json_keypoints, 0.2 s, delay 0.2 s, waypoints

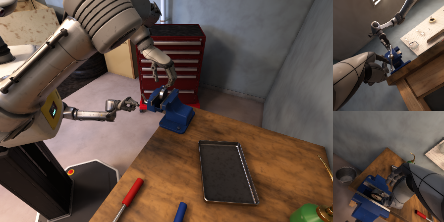R 579 -62 1080, 1 1 -100, 70 -71 0, 43, tips 14 21 134, 25 81 136, 6 80 136, -11 81 131. L 472 94 805, 68 -69 -26, -18 19 -97, 0, tips 27 -85 102, 31 -119 131, 6 -44 70, -11 -41 63. Camera 390 -659 1451, 24 72 -65, 95 -32 1
{"right": {"points": [578.2, -63.2, 1199.5, 556.8, -39.5, 1079.6, 601.4, -84.5, 1079.5], "thumb": [13.7, 21.0, 133.9], "index": [24.7, 80.6, 135.6], "middle": [6.1, 80.4, 135.6], "ring": [-11.2, 80.8, 130.9]}, "left": {"points": [390.3, 176.8, 836.1, 469.9, 96.0, 795.8, 473.4, 92.3, 815.1], "thumb": [27.2, -85.3, 101.9], "index": [30.9, -118.8, 131.5], "middle": [5.9, -43.9, 70.1], "ring": [-10.5, -40.6, 63.3]}}

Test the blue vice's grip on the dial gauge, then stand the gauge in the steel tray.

{"right": {"points": [577.7, -63.5, 1190.2, 557.8, -41.1, 1070.2, 600.0, -83.9, 1070.3], "thumb": [14.2, 23.5, 133.9], "index": [24.7, 77.6, 135.6], "middle": [6.1, 77.9, 135.6], "ring": [-11.2, 80.2, 131.0]}, "left": {"points": [391.1, 177.3, 834.9, 470.8, 96.0, 795.6, 474.3, 92.5, 815.0], "thumb": [27.2, -85.5, 103.0], "index": [30.8, -118.7, 131.5], "middle": [6.3, -43.8, 68.9], "ring": [-10.5, -40.5, 63.5]}}
